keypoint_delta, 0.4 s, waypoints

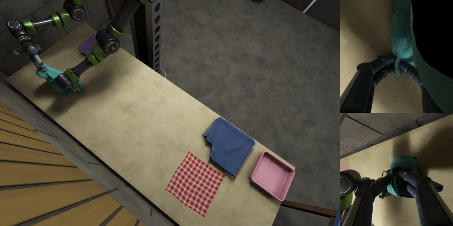R -698 903 598, 23 77 -60, -69 56 46, 0, tips 0 -11 145, 12 3 146, -12 6 147. L -558 1095 572, 0 100 1, -28 -1 96, 7, tips 0 14 145, 12 -10 147, -12 -9 147. Base. Camera 1113, 8 93 35, 100 -8 0

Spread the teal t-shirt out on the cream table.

R498500499503500502503500502t500525486i500483491m500480489 L500503502503500493499500506t500497501i500509500m500509500 B500500500
